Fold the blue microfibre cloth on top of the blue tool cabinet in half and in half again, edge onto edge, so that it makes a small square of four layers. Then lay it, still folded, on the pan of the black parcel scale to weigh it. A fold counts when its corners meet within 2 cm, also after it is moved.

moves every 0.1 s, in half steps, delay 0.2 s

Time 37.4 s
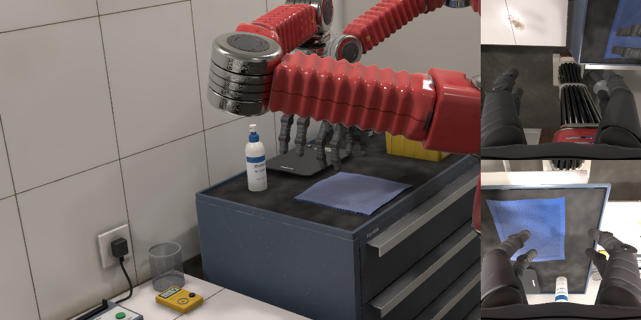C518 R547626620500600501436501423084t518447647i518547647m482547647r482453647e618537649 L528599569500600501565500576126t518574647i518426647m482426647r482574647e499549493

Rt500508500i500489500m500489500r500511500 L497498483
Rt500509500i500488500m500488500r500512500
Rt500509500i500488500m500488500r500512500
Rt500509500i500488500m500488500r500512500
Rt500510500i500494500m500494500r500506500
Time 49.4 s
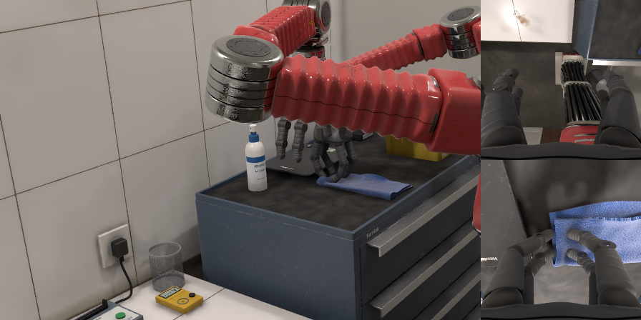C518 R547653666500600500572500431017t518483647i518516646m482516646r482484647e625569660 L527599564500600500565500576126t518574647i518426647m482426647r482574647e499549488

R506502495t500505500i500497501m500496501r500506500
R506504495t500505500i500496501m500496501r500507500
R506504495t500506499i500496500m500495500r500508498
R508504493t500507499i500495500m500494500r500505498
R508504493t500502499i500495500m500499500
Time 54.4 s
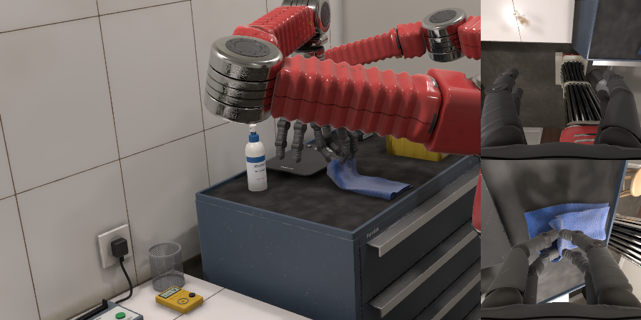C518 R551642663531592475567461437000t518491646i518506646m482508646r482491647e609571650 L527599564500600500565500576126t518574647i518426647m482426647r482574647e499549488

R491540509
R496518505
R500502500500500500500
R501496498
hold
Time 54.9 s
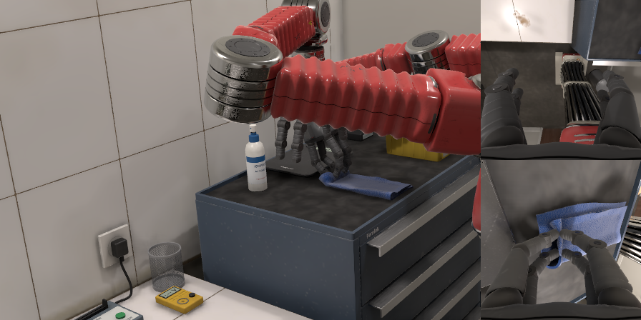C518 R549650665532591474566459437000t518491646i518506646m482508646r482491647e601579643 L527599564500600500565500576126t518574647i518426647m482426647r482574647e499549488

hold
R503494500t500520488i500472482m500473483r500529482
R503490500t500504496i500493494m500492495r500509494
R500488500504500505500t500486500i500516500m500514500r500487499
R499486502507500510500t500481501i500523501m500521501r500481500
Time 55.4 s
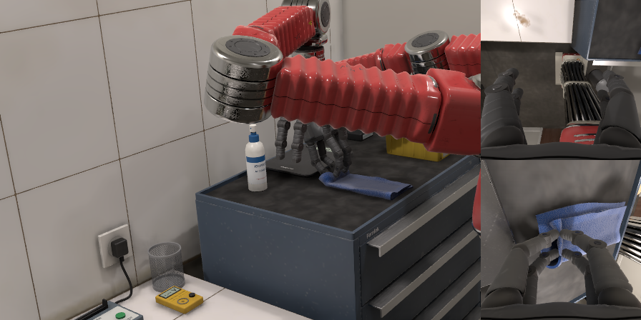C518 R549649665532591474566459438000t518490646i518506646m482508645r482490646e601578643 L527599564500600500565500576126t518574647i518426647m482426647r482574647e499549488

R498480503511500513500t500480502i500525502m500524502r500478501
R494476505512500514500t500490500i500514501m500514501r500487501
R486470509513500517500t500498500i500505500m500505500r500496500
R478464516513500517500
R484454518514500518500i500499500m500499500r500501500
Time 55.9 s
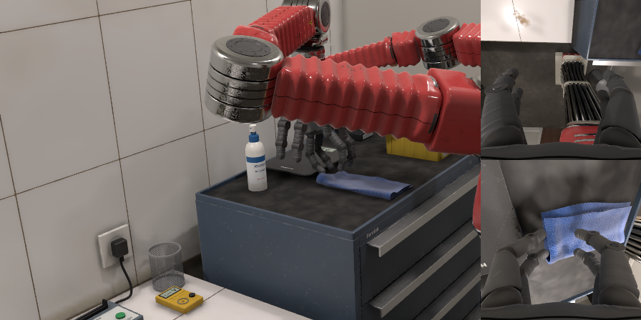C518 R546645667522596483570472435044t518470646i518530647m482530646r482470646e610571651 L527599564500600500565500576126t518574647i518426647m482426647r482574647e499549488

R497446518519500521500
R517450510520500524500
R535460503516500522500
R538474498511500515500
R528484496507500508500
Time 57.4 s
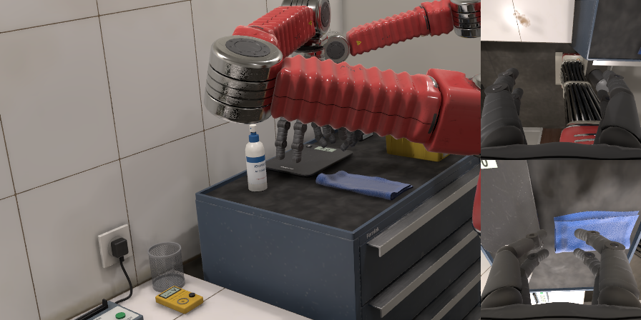C518 R550633670500600500573500432040t518472647i518528647m482529646r482471646e630558662 L527599564500600500565500576126t518574647i518426647m482426647r482574647e499549488

R485564484494498495500t500501500i500498500m500498500r500502500
R489568487495498494500t500503500i500495500m500496500r500504500
R494562491t500496501i500506502m500506502r500494502
R499546494500500500500
R501532498t500497501
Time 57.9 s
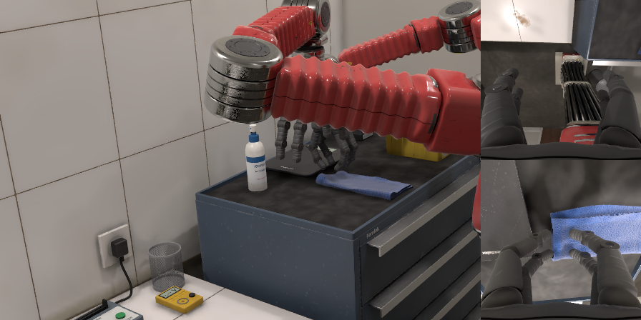C518 R547649667505600496574494434026t518478646i518520646m482522646r482479646e623567659 L527599564500600500565500576126t518574647i518426647m482426647r482574647e499549488

R503518500
R501510498i500502500
R504508498
Ri500502501m500501501
R503506500
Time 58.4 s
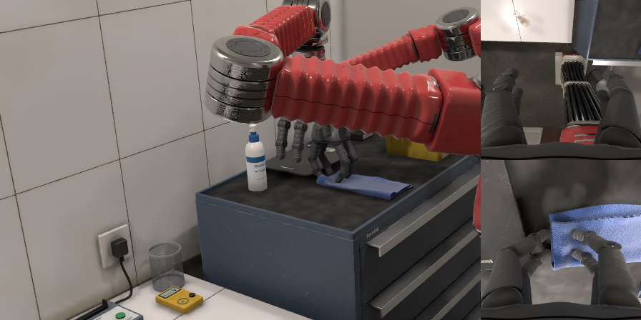C518 R547653667504600496574494433032t518475647i518523646m482524646r482475646e622570659 L527599564500600500565500576126t518574647i518426647m482426647r482574647e499549488

R501504498i500503502
hold
Ri500504502
Rm500502501
hold
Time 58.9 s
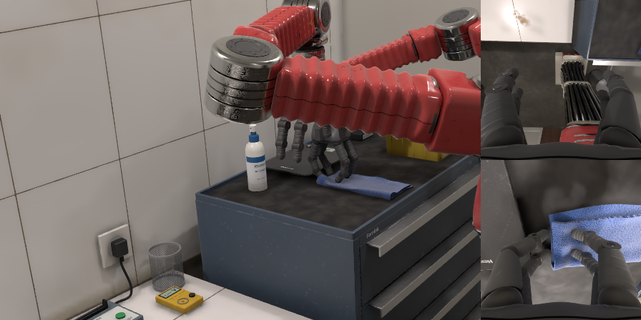C518 R547653667504600496574494433033t518475647i518523646m482524646r482475646e622570659 L527599564500600500565500576126t518574647i518426647m482426647r482574647e499549488

Rt500501500i500503501
R504506498t500504500i500497501m500497501r500503501
R506504495t500505499i500496500m500496500r500504500
R508504493t500505500i500495500m500496500r500505500
R508504493t500505500i500495500m500496500r500506500
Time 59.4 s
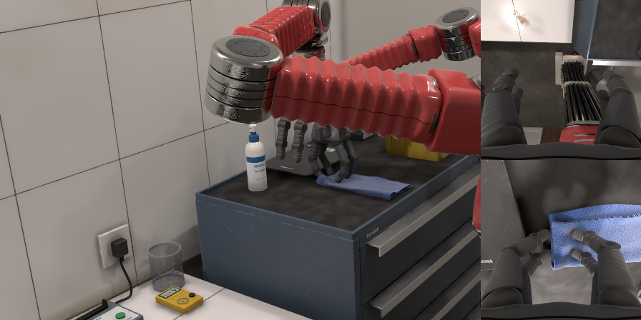C518 R547653666505600496574494433027t518478647i518521646m482522646r482477647e622569659 L527599564500600500565500576126t518574647i518426647m482426647r482574647e499549488

R506504495m500496501r500505500
R506504495t500505500i500496501r500505500
R509504494t500505500i500496501m500497501r500505500
R509504494t500505500i500496501m500496501r500505500
R509504494t500505500i500496501m500496501r500506500
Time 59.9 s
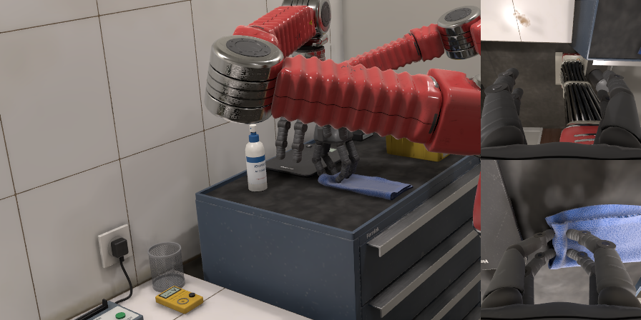C518 R549653665504600496574494433014t518485647i518515646m482516646r482484647e624569660 L527599564500600500565500576126t518574647i518426647m482426647r482574647e499549488

R509506494t500505500i500496501m500496501r500506500
R509506494t500506500i500496500m500496500r500507499
R509504494t500506499i500495500m500496500r500508499
Rt500502499i500495500m500496500r500508499
Ri500499500r500508499
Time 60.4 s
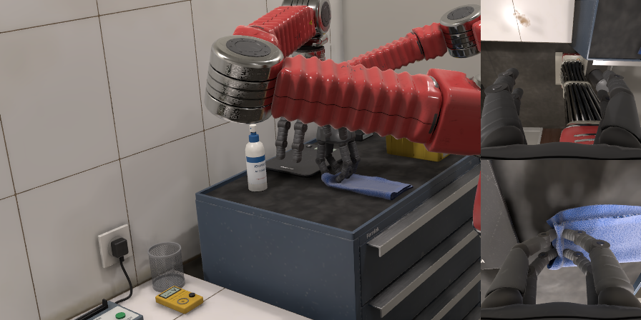C518 R550653664504600496574495433005t518489648i518510647m482510646r482488648e625568660 L527599564500600500565500576126t518574647i518426647m482426647r482574647e499549488

Rm500495500r500504498
Rt500508497i500492497m500492497r500512495
Rt500517492i500479489m500480489r500526486
R504504498t500525486i500468480m500469480r500537477
Rt500527485i500465478m500466478r500539475
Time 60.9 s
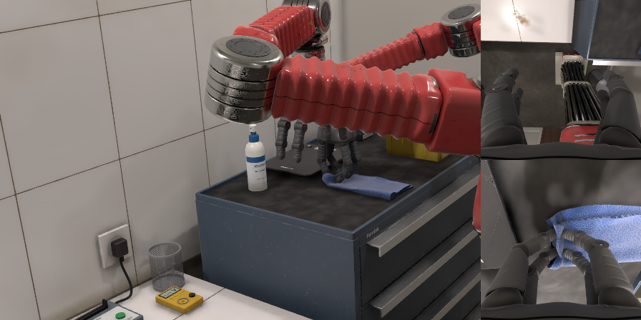C518 R550653664504600496574494433003t518490647i518509646m482509646r482489648e626568661 L527599564500600500565500576126t518574647i518426647m482426647r482574647e499549488

Rt500526485m500467479
R501498498
R506482495509500509500
R515460489519500521500
R529440481528498533500
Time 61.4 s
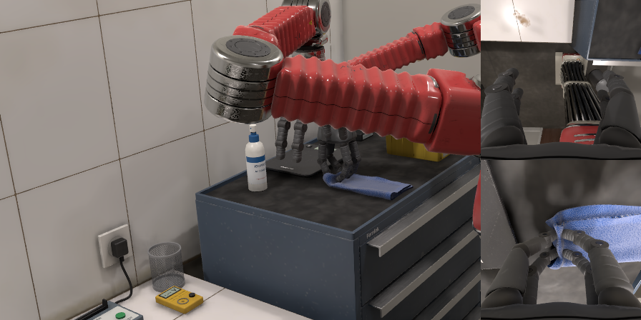C518 R550652664503600498574497433002t518490647i518508646m482508646r482491648e627567661 L527599564500600500565500576126t518574647i518426647m482426647r482574647e499549488

R538432471530498537500
R548436461530498537500
R557450452530496534500
R566468444528496533500
R575486438526494529500
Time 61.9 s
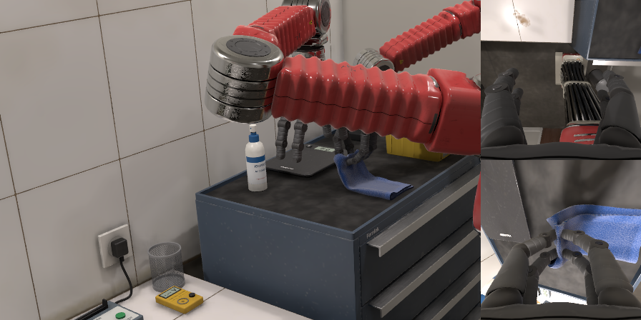C518 R559637657473593523570536439002t518490647i518508646m482508645r482490648e650556667 L527599564500600500565500576126t518574647i518426647m482426647r482574647e499549488

R575510438517496520500e554520507
R567536442510496510500e528528506
R553556454i500467479e511538505
R538568468503498500500e498544506
R523554482501498498500e495536504
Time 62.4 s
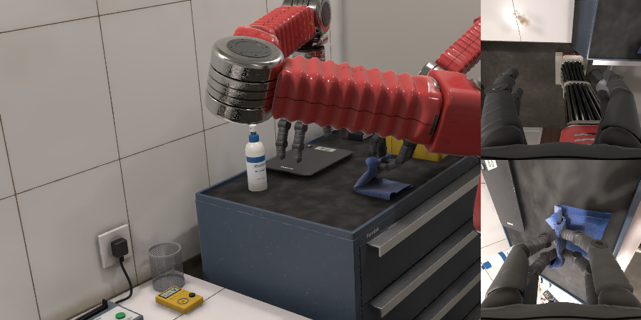C518 R576642643458584534565555448001t518490647i518507645m482507645r482490648e662561669 L527598564500600500565500576126t518574647i518426647m482426647r482574647e499549488

R511528491e496516502
hold
hold
R501498498
R502496497t500522488i500471483m500472484r500533479
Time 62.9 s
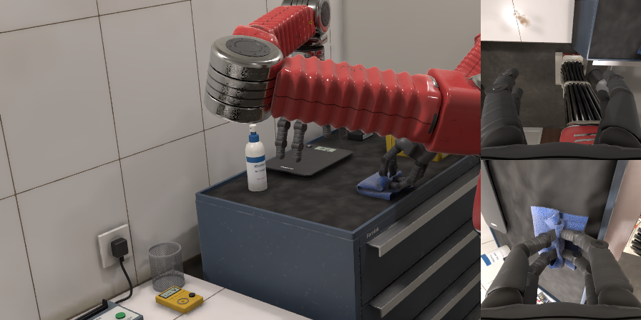C518 R579649641458584534566554448001t518490647i518507645m482507645r482490648e661566669 L527599564500600500565500576126t518574647i518426647m482426647r482574647e499549488

R505492496t500507495i500490494m500491494r500514491
R506488495t500488499i500513500m500513500r500490498
R506486495t500482500i500522501m500522502r500481499
R508482493t500481501i500525502m500524503r500479500
R511480491t500489500i500515501m500515501r500486500
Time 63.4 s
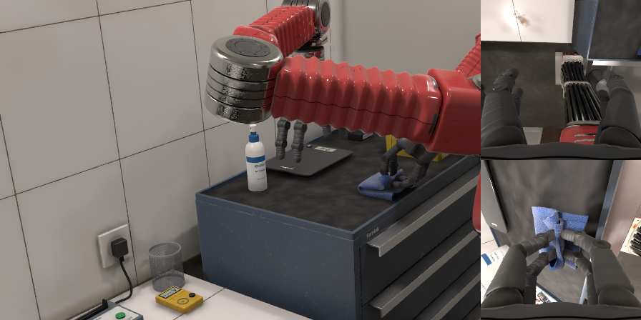C518 R580648640458584534566554448020t518480646i518516645m482516645r482484646e661565669 L527599564500600500565500576126t518574647i518426647m482426647r482574647e499549488

R518472486t500497500i500505500m500505500r500495500
R524466480
R523464482496502495500t500501500i500499500m500499500
R514468491486502485500m500499500e510464497
R502472501477502474500e501454496
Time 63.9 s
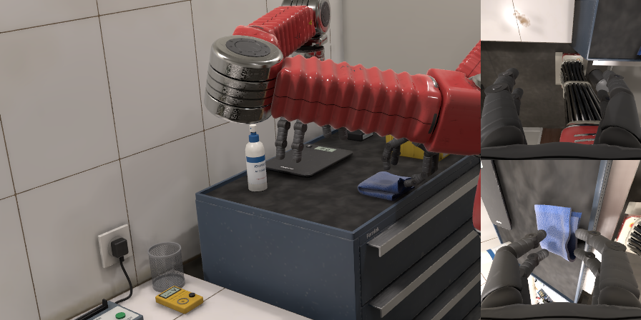C518 R584641637459585534566553448044t518470647i518530646m482530647r482470646e665562669 L527599564500600500565500576126t518574647i518426647m482426647r482574647e499549488

R492474511470502466500e486456492
R483478520468502462500e476464495
R475480531468502462500
R471482533472502467500
R468484534477502474500
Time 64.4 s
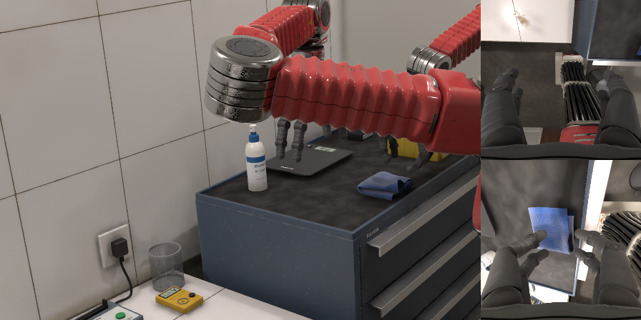C518 R583636640486598512576519438043t518471646i518529646m482529646r482471647e661553667 L527599564500600500565500576126t518574647i518426647m482426647r482574647e499549488

R476490527486500482500
R484494518491500491500
R494496508497500498500
R499496504
hold
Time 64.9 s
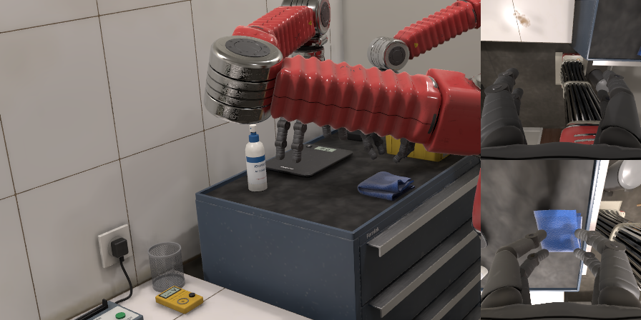C518 R577634646500600500577500436043t518471646i518529646m482529646r482471647e654553667 L527599564500600500565500576126t518574647i518426647m482426647r482574647e499549488

hold
R501498498
hold
hold
R515502516500504500500
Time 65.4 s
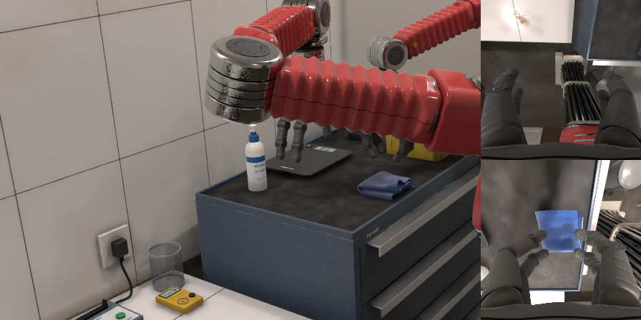C518 R577634646500600500577500436043t518471646i518529646m482529646r482471647e653553667 L527599564500600500565500576126t518574647i518426647m482426647r482574647e499549488

R531506535500510500500
R545514550500518500500e546506504
R547518554500524500500e549510504
R542524548501528498500
R533530539501530498500
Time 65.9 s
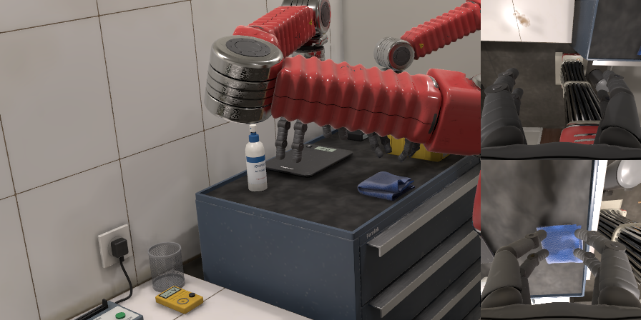C518 R584637655500600500569500428043t518471646i518529646m482529646r482471647e662554668 L527599564500600500565500576126t518574647i518426647m482426647r482574647e499549488

R526538529500532500500
R519542521500530500500
R513542512500520500500
R505536506
R502528501500502500500
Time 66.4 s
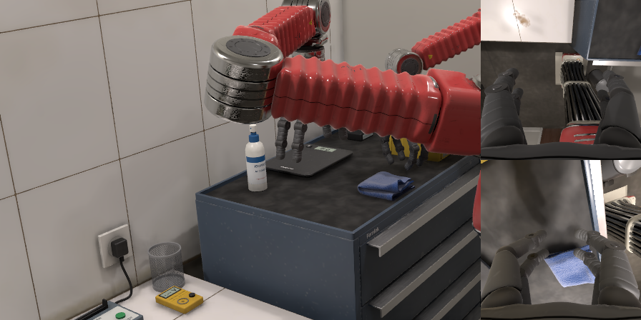C518 R590647662500600500550500413043t518471646i518529646m482529646r482471647e667559668 L527599564500600500565500576126t518574647i518426647m482426647r482574647e499550488

R500518497
R499508492
R499500487
R499496484
R498496486
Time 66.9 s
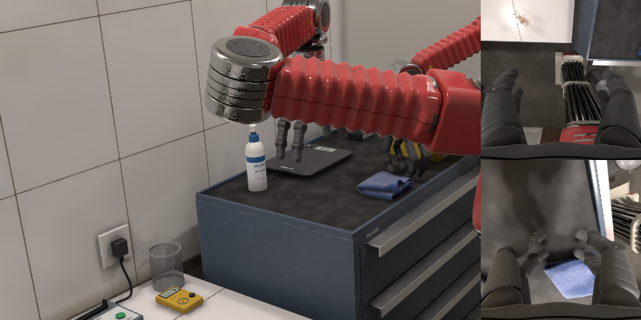C518 R590652661500600499549499413043t518471646i518529646m482529646r482471647e666562669 L527599564500600500565500576126t518574647i518426647m482426647r482574647e499549488

R498496486
R498498486
R498498489
R499498492
hold
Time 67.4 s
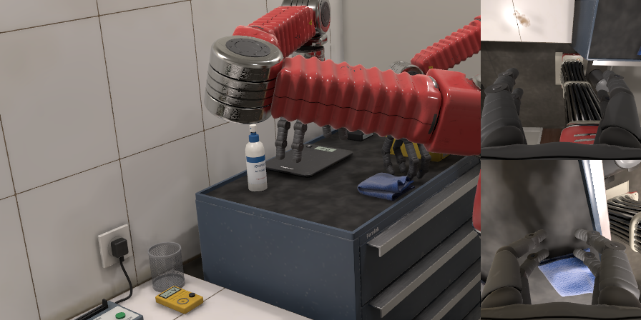C518 R589652658500600500549500413043t518471646i518529646m482529646r482471647e665561669 L527599564500600500565500576126t518574647i518426647m482426647r482574647e499549488

hold
hold
R506488505e506492499
R509476511e511486498
R506458509502494501500
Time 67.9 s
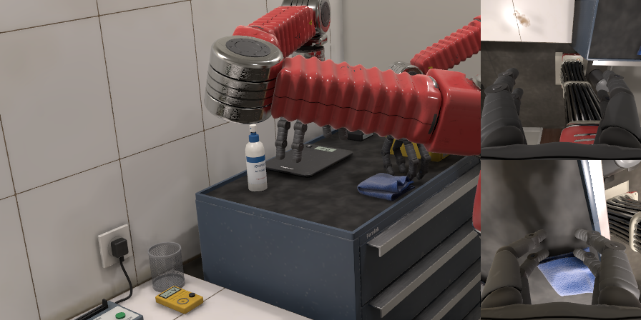C518 R590651658500600500549499413043t518471646i518529646m482529646r482471647e665561669 L527599564500600500565500576126t518574647i518426647m482426647r482574647e499549488

R499444502502486501500
R488438486500476500500
R477444474501468498500
R463454458501464498500
R455462450500466500500
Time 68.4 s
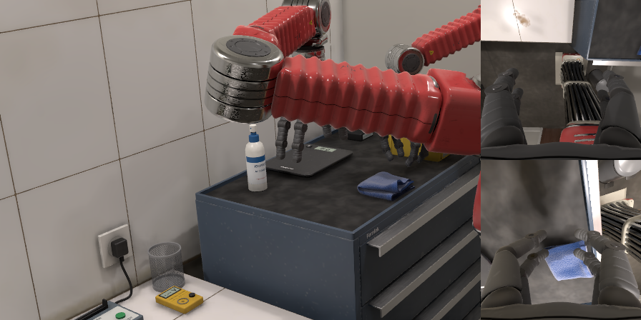C518 R588639657500600500562500421043t518471646i518529646m482529646r482471647e665556668 L527599564500600500565500576126t518574647i518426647m482426647r482574647e499549488

R458476449500476500500e448480494
R468488459500486500500
R478494472500492500500
R487496483
hold
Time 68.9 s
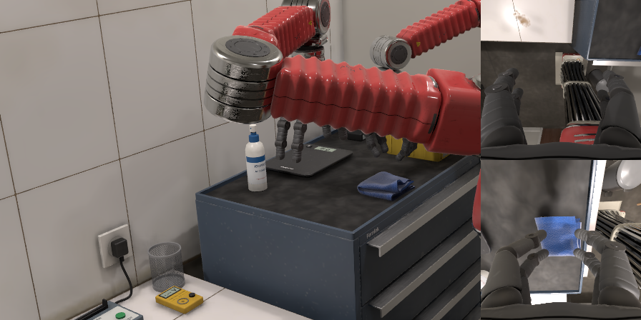C518 R578634646500600501576500435043t518471646i518529646m482529646r482471647e654552667 L527599564500600500565500576126t518574647i518426647m482426647r482574647e499549488

R500498497499500502500
hold
R501498498
hold
hold
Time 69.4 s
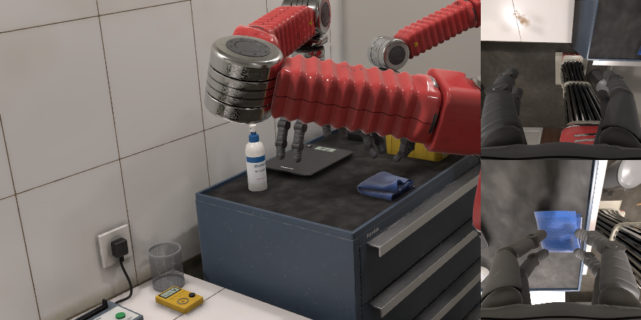C518 R577634646500600500576500435043t518471646i518529646m482529646r482471647e654552667 L527599564500600500565500576126t518574647i518426647m482426647r482574647e499549488

R508504493t500503500i500497500m500497500r500503500
R517518483502498501500t500505500i500496500m500495500r500505500
R527534473503496502500i500496500
R532548469504492505500t500504500i500496500m500496500r500505500
R527550473t500503499i500495499m500495499r500505499
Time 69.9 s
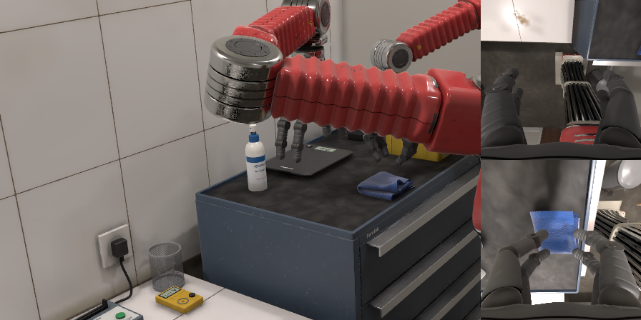C518 R580638643499600501577502436035t518475646i518526646m482526646r482474647e655553667 L527599564500600500565500576126t518574647i518426647m482426647r482574647e499549488

R519548481502496501500t500510497i500486496m500486496r500514496
R510538490t500501500i500499500m500499500r500501500
R504528495t500504500i500495499m500495499r500506499
R501518498t500495502i500506502m500506502r500494502
R500510500
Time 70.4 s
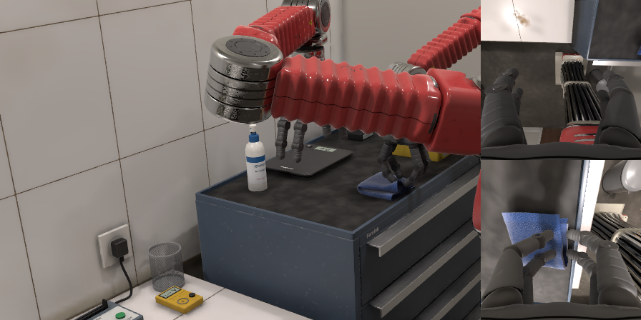C518 R584649639498600503579503439022t518481646i518519645m482518645r482482645e655559668 L527599564500600500565500576126t518574647i518426647m482426647r482574647e499549488

R501504498r500494502
R500502500t500497501i500502501r500495501
Rr500496501
Rr500496501
R503500500
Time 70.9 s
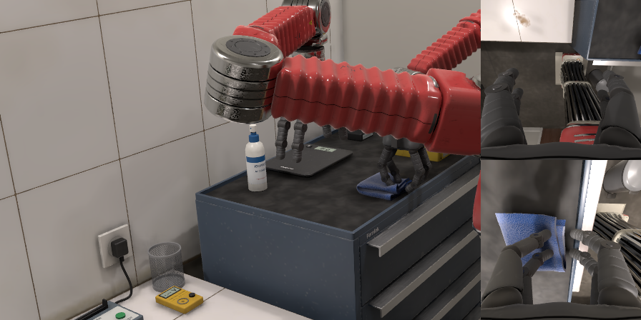C518 R584651639497600503579504439029t518478647i518523647m482522646r482478646e655560668 L527599564500600500565500576126t518574647i518426647m482426647r482574647e499549488

hold
Rt500498500r500497501
Rr500497501
hold
R499502502t500503500i500496500m500497500r500503500
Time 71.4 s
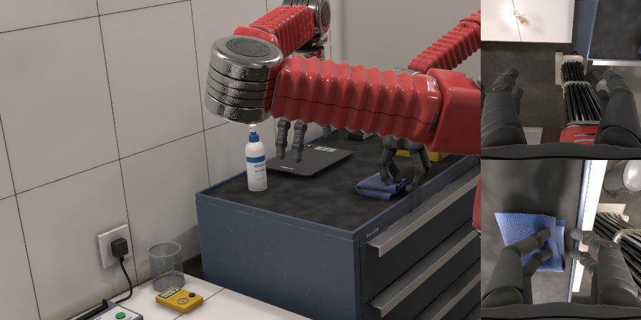C518 R584651639497600503579504439030t518477646i518523647m482522646r482477647e655560668 L527599564500600500565500576126t518574647i518426647m482426647r482574647e499549488

R498502503t500504500i500495500m500496500r500505500
R496502505t500504500i500495500m500496500r500505500
R498502503t500504500i500495500m500496500r500504500
R498502503t500504500i500495500m500496500r500504500
R498502503t500503501i500495500m500496501r500504501
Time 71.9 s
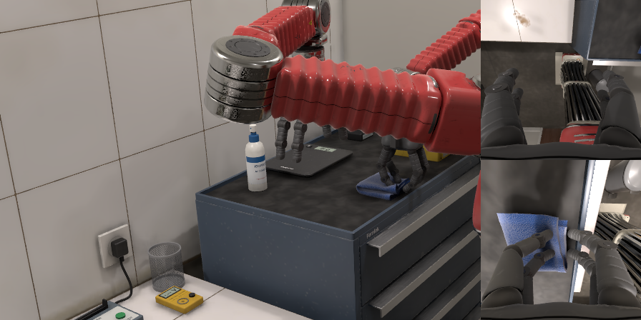C518 R583651640497600503579504439020t518482646i518518647m482518646r482483646e654560668 L527599564500600500565500576126t518574647i518426647m482426647r482574647e499549488

R498502503t500503501i500495500m500496500
R498502503t500504501i500495500m500495500r500504501
R498504503t500504500i500494500m500494500r500505500
R496504502t500505500i500494500m500495500r500505500
R498502503t500505500i500493499m500494500r500505500
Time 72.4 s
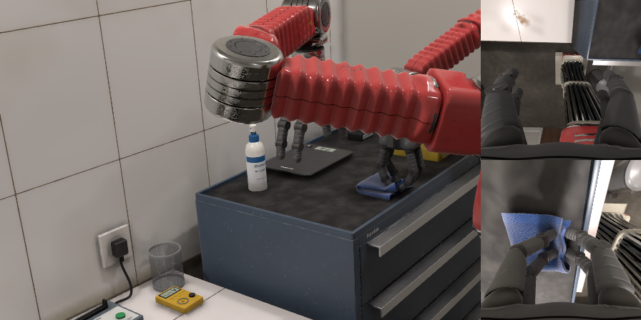C518 R582651640497600503579504439008t518488647i518512647m482512647r482489647e654560668 L527599564500600500565500576126t518574647i518426647m482426647r482574647e499549488

Rt500505500i500492499m500493499r500505500
R500504500t500506500i500492499r500505500
Rt500501499i500496498m500497498r500507499
Rt500507497i500487495m500488496r500510496
Rt500517491i500473486m500474487r500523488
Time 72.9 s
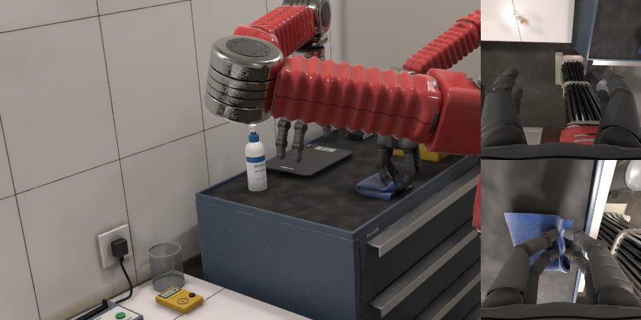C518 R581651641497600503579504439004t518491648i518510649m482511648r482491648e653560668 L527599564500600500565500576126t518574647i518426647m482426647r482574647e499549488

R503504500t500525486i500463477m500463478r500533478
Rt500527485i500461474m500461475r500536476
hold
R499490502498500499500
R498478503495500496500
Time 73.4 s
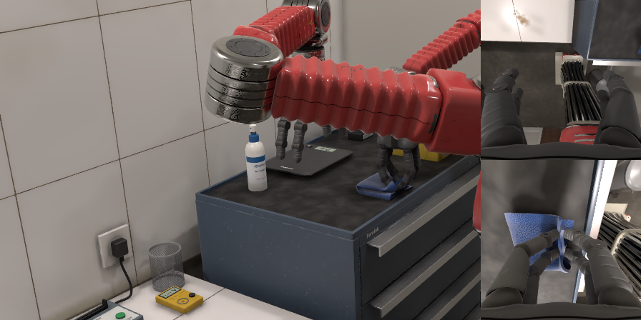C518 R581651641497600503579504439001t518492647i518509648m482510648r482493647e653560668 L527599564500600500565500576126t518574647i518426647m482426647r482574647e499549488

R490464507493500492500
R481450516493500490500
R473446520491502489500
R476456520491502489500
R483474513
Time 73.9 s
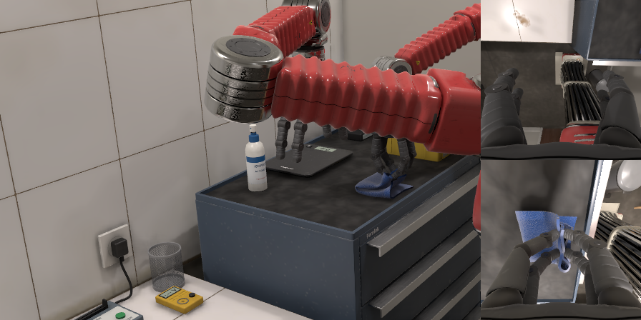C518 R578642644504600497578495438001t518492647i518509648m482510648r482493647e651557667 L527599564500600500565500576126t518574647i518426647m482426647r482574647e499549488

R494488505498500496500
hold
hold
hold
hold
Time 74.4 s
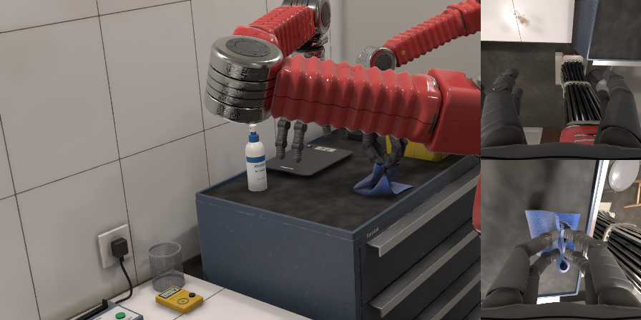C518 R576639645508600494578490438001t518492647i518509648m482510648r482493647e648556667 L527599564500600500565500576126t518574647i518426647m482426647r482574647e499549488

hold
R500498500
hold
hold
hold
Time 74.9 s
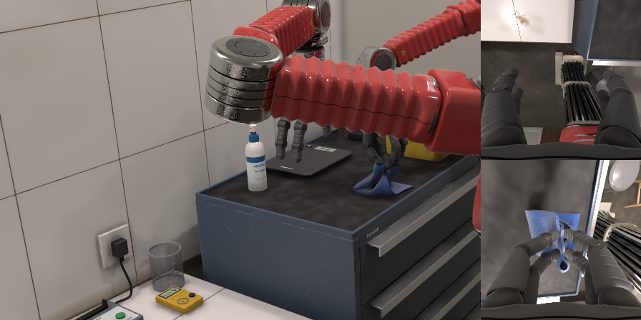C518 R576639646507600494578491438001t518492647i518509648m482510648r482493647e648556667 L527599564500600500565500576126t518574647i518426647m482426647r482574647e499549488

Rt500517489i500492496m500502498r500495499
Rm500506499r500494499
Ri500491496
Ri500488495m500507500r500492500
Rm500507500r500491501
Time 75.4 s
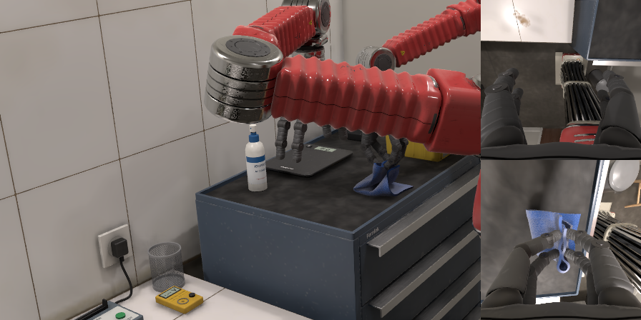C518 R575639646508600494578491438001t518497643i518514649m482514646r482488646e648556667 L527599564500600500565500576126t518574647i518426647m482426647r482574647e499549488

hold
hold
hold
hold
Rm500490499r500510499
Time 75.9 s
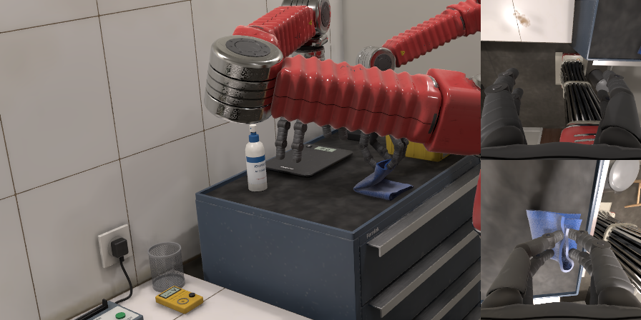C518 R575639646508600494578491438000t518498643i518514649m482521647r482480647e648556667 L527599564500600500565500576126t518574647i518426647m482426647r482574647e499549488

hold
Rm500490499r500510498
Rm500490498r500511497
Rm500491497r500509497
hold
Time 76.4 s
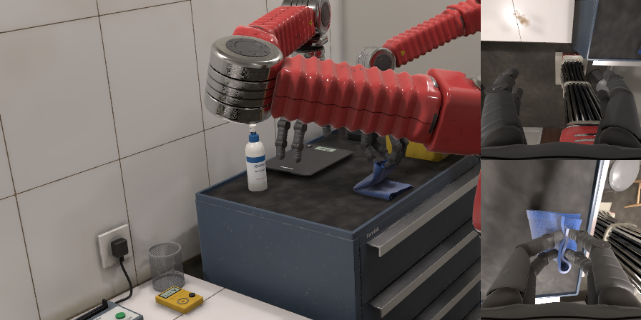C518 R575639646508600494578491438000t518498643i518514649m482510646r482490645e648556667 L527599564500600500565500576126t518574647i518426647m482426647r482574647e499549488

hold
hold
hold
R483480513496500495500
R464466528491502489500
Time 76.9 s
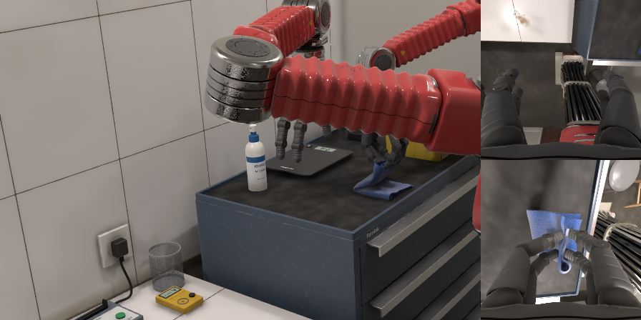C518 R575639646508600494578491438000t518498643i518514649m482510646r482490645e648556667 L527599564500600500565500576126t518574647i518426647m482426647r482574647e499549488

R445468542487502483500
R437484548484502478500
R439500550485502479500
R443512545486504482500i500486495
R451522541489504485500
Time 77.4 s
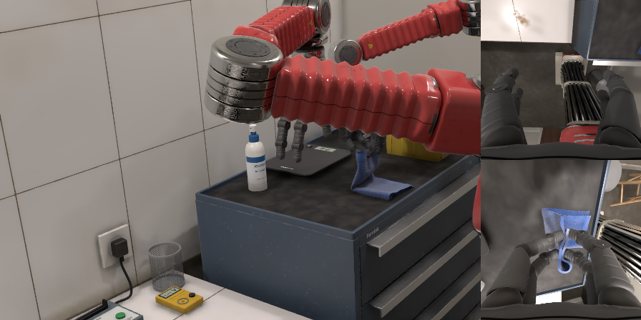C518 R563634656522596483574472439000t518498642i518515649m482510646r482491645e630559662 L527599564500600500565500576126t518574647i518426647m482426647r482574647e499549488

R457532535491502489500
R462542532494500491500i500486495
R470548525498502493500
R479552519
R488544513
